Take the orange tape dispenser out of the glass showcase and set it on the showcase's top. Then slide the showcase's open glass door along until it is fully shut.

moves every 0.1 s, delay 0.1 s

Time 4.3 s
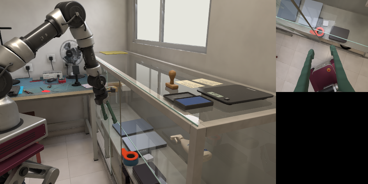C517 R462625529520595525579500439060e427480483

R500519498e500530510
R500518499e500529510
R499514499e499526508
R499508499e498520506
hold
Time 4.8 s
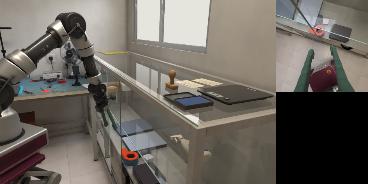C517 R462635530520595525579500439060e427490483

hold
hold
hold
hold
R503507500501501499500
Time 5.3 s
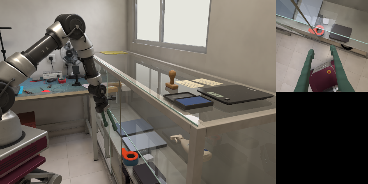C517 R462636530520595525579500439060e427491482

R506516502502501498500
R509526504504501498500
R512533506505502496500
R516540507506502495500
R517546508507502494500
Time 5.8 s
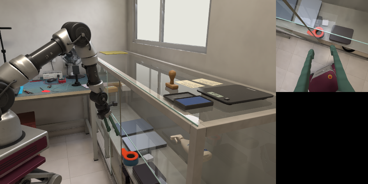C517 R466646532524593529578500437060e432501486

R518549508508503494500
R518548509508503494500
R518547509507503493500
R518545509507503493500
R518542512507502494500
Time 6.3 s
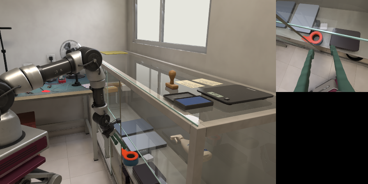C517 R476673537535585539574500433060e442530491

R520539514506501495500
R521535517505500496500
R521529520504499496500
R521525522503499496500
R519521522503499497500
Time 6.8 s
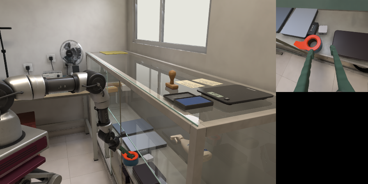C517 R487694546542578546574500432060e445557492

R516516519502499498500
R513512514502499498500
R509507510
R505504505
hold
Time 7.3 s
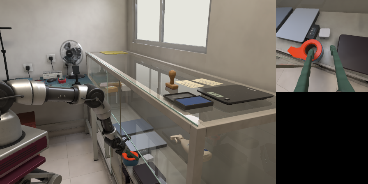C517 R495703556544575549575500433060e443573491

R500499499
hold
hold
R500502502
R501506506
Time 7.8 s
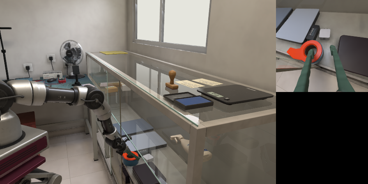C517 R496704557544575550575500433060e443574491

R501510509
R501512510
R502512508
R502511505
R502511503
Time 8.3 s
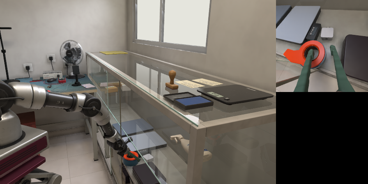C517 R497711562544575550575500433060e438584492

R502510502
R501507500
R501503498
hold
hold
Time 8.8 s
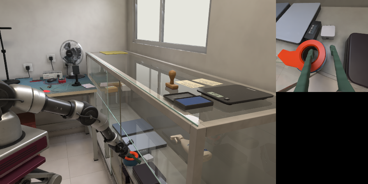C517 R499716564544575550575500434060e435595489

hold
R499497496500500500460
R499497496500500500460
R499497496500500500460
R499496496500500500460
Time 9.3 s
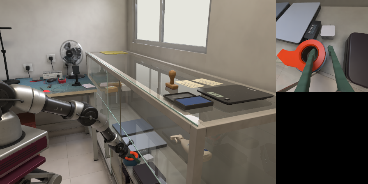C517 R499716564544575550575500434033e435595489

R498497496500500499490
R499497496500500499490
R499497496500500500490
hold
hold
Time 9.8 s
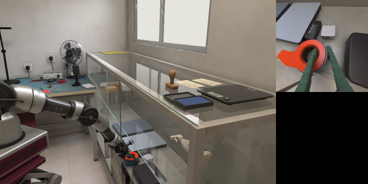C517 R499716564544575550575500434031e435595489

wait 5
R499497497
hold
hold
hold
R500492495
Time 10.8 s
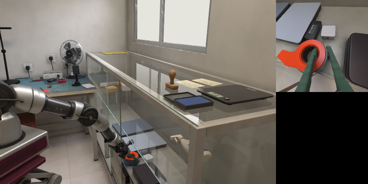C517 R499716565544575550575500434031e435595489

R501487494
R503480493501502499500
R504477489502503499500
R507474483503506498500
R509474476504509496500
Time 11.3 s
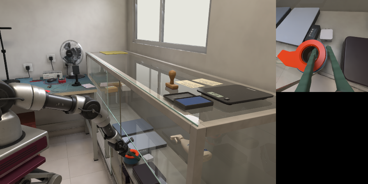C517 R500709562546573550574500432031e438586491

R509475469504511496500
R507477462503512497500
R505480457501512499500e506485500
R501483453499511501500
R497485450498510503500
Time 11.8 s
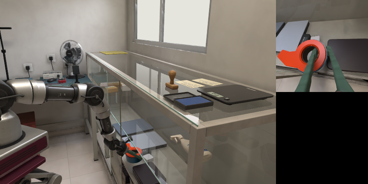C517 R504697546559568544559500419031e443569492

R494484450497508505500
R489481457496505506500
R483476464496503507500
R476471474496500507500
R471466482496497508500
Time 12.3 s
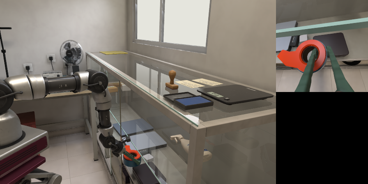C517 R499687522558575532549500413031e449550487

R467463486495495508500
R466462488495495508500
R470467490496495507500
R474471492496496506500
R482481494497497505500
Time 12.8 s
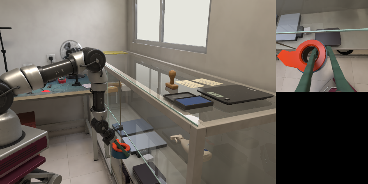C517 R483668515545584530556500417031e447525484

R488488496
R494494497
hold
hold
hold
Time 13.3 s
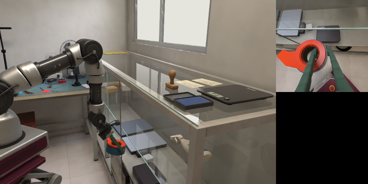C517 R477662513541587528558500418031e444517483

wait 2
R498490500500499501500
R497480501
R495469502501498500500
R494461503501497500500
R493452504500497500500
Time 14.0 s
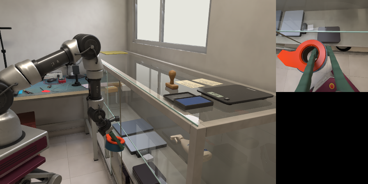C517 R476655514540587529559500419031e442510482

R491446505500497500500
R491445505501497500500
R492444505501497500500
R492446505500497500500
R491445505500497500500
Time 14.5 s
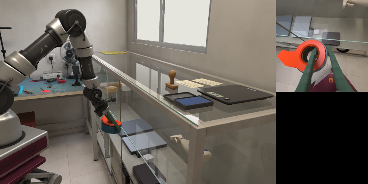C517 R472627517538587532564500423031e428485473

R491445505501497500500
R492445504501496500500
R492445504501496501500
R492444505501497501500
R492446505500497500500
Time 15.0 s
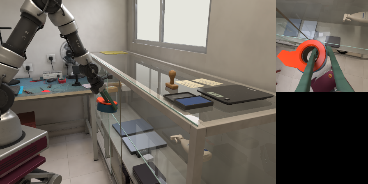C517 R467597520536587535569500428031e409465459

R491445505500497500500
R491444505501497500500
R492445504501497500500
R493445504501497500500
R495447505501497500500
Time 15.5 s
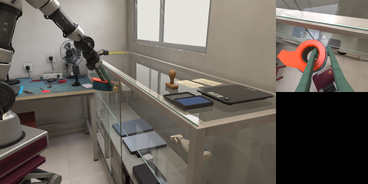C517 R462568524534586537574500432031e390455446

R502452507502497499500
R511460510502498498500
R523468514503499498500
R533477516505499497500
R542484518506499496500
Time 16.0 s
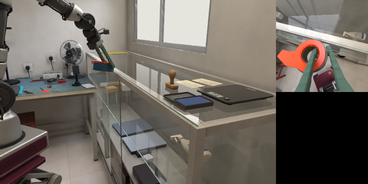C517 R466544529534585541577500436031e385453440

R547488520506500495500
R550492521506501495500
R549496520505500496500
R549501520505499497500
R548507519504499497500
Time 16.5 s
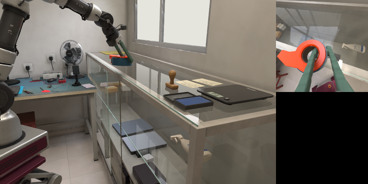C517 R491539541540578548577500436031e401459450

R541512516503499498500
R533514512503499498500
R523514508
R515512505
R506507502
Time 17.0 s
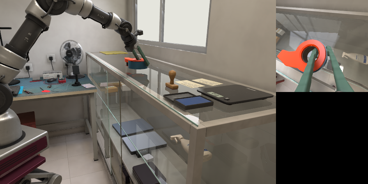C517 R512545550541575552578500438031e418470458

R501503499
hold
hold
hold
hold
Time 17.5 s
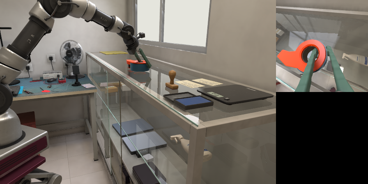C517 R514548551542574552578500438031e420471459

hold
R499499497
hold
R499498497
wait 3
R499500498
R499503498
R499504498
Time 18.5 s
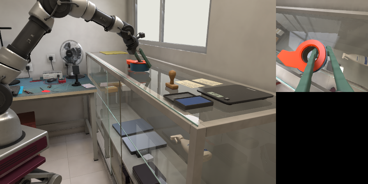C517 R514548551542574552578500438031e420471459

R499504497
R499504497
R499504498
R499499498
hold
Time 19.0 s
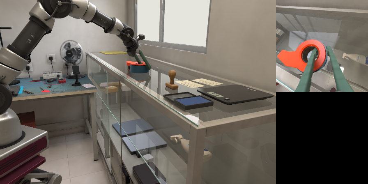C517 R514550551542574552578500438031e421472459

hold
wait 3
R499499498500500500529
R500500498
hold
hold
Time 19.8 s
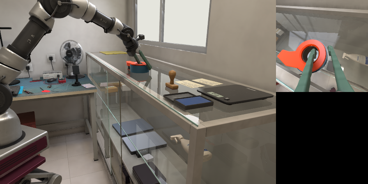C517 R514550551542574552578500438055e421472459

hold
R498496497
R497492495
R496486493
R494481492
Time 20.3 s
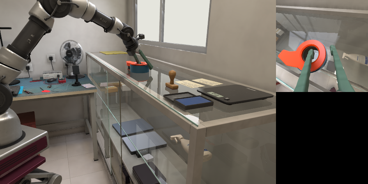C517 R514549550542574552578500438060e420471459

R489479492501500499500
R481480493502500499500
R471484494503500498500
R462489496505499496500
R455493498506499495500
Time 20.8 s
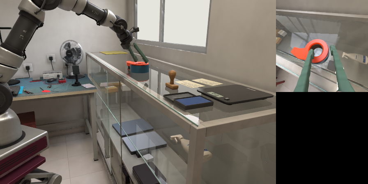C517 R505539548543572554578500438060e411464453

R452495498506500496476
R449497499507500496500
R449499498507500495500
R453504498506500496500
R455512501505500497500
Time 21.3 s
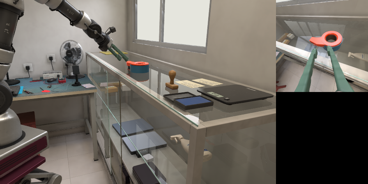C517 R479537548550560562578499438036e394455443

R459521504504501498500
R461529506502502499500
R468535507501504500500
R474540508500505500500
R483544510500508500500
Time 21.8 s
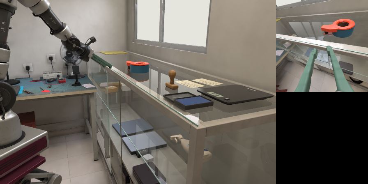C517 R457549551555554564576500435036e386455448

R493544512500512501500
R501547513499515501500
R506548514499517501500e512539570
R509548515499518501500e511544568
R510547514499518502500
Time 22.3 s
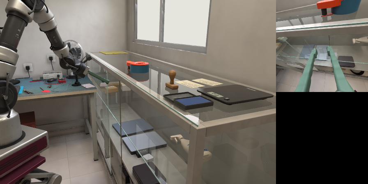C517 R454575558568555549558500419036e389466474

R509546514500518502500
R509543515500518502500
R509535513500516501500
R508529510500514501500
R506519507500510501500
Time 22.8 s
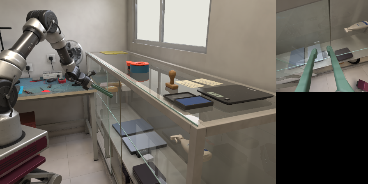C517 R460599567578558523528500404036e390488500

R503511504500506501500
R502505501500503500500
hold
R500499499501500500500
hold
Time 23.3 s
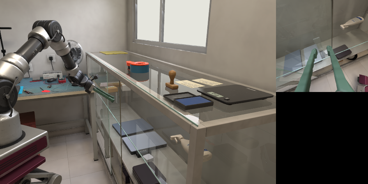C517 R462605570580558513517499401036e392497506

hold
R500499499
R502498501
R503499502
R504499501
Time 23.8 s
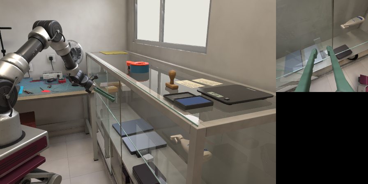C517 R462605571580559514517500401036e392497506

R504499500
R505499500
R505499501
R505499501
R504499500
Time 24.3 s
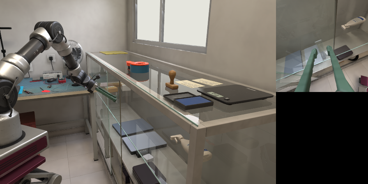C517 R465605572580559514517500401035e394498506

R499499498
hold
hold
hold
hold
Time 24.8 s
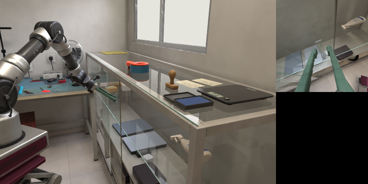C517 R465605572580559514517500401036e394498506

hold
R502499494
R507499487
R512498479
R520498465
R528498448
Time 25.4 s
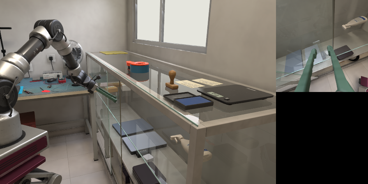C517 R466605569579559517520501402041e394496505

R535498435
R537498430
R536498432
R535498434
R534498434
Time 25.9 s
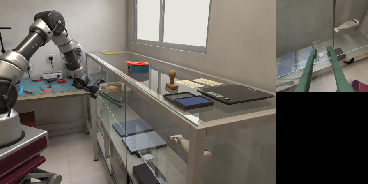C517 R476605543578560518522501402039e400487496

R534498433499506498506
R535498432
R534498432
R534498432
R533498433
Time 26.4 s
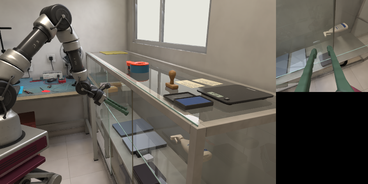C517 R487605515579559518522501402038e411482485

R533498433
R533498433
R532497432
R532497432
R532497433
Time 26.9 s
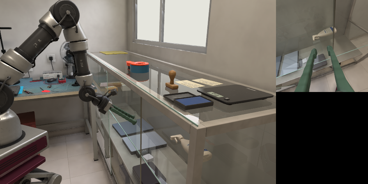C517 R498605487578560517521500402038e425480470

R531497434
R531497433
R531497433
R531497433
R531497433
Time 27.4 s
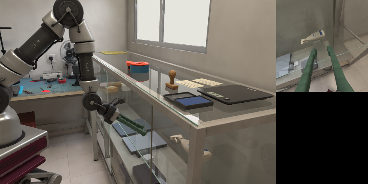C517 R509605459578560517521500402039e437481451

R531497433
R531497433499504498500
R531497433
R530497434
R529497436
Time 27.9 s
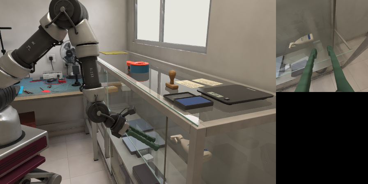C517 R520605431578560517521500402038e444483430

R528497440
R527497444
R525496448
R523496453
R520496459
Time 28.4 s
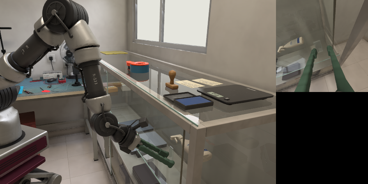C517 R530605406579560516520500402038e447487413

R518496465
R516496471
R514496476
R512496480
R511496482
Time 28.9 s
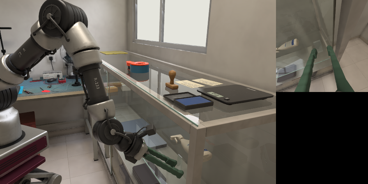C517 R534605395579560516520500402038e448490404

R511496483
R510496483
R510496484
R509496485
hold
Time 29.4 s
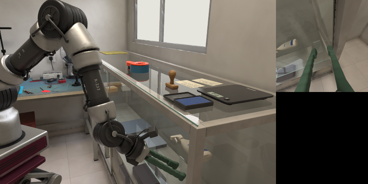C517 R535605393579559517521500402039e448490402

hold
R505496488
R500496491
R491496493
R481496495
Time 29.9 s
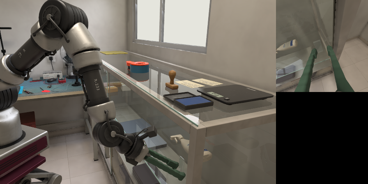C517 R535605393580559515519500402036e448490403

R470496499
R462495498500500500540
R459493494500500500540
R460493493500500500540
R471495495500500500539
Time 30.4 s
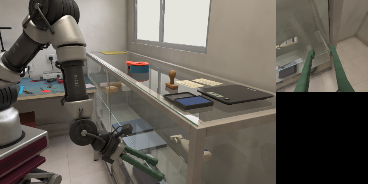C517 R516602391580558513517499401070e442484402

R482497496
R492498498
hold
R500500499
hold
hold
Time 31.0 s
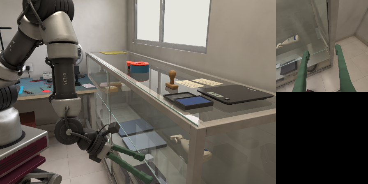C517 R509601390580558513517499401096e439481401

hold
hold
R501500500
hold
R500500499
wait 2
